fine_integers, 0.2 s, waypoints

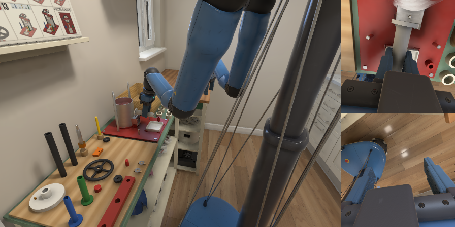R 323 -467 142, 0 0 -100, 0 -100 0, 94. L 514 -26 106, 18 9 -98, 27 -96 -3, 23. Base. Camera -52 629 557, 47 -75 -47, -85 -53 1
32293,-46700,14160,-31414,8,-12,9400,51375,-2591,10600,-30394,-4075,-2988,2270,0,0,0

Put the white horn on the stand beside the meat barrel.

32310,-46657,14175,-31414,8,-17,9400,51566,-3745,10284,-30611,-4956,-2694,51,-2,3,2
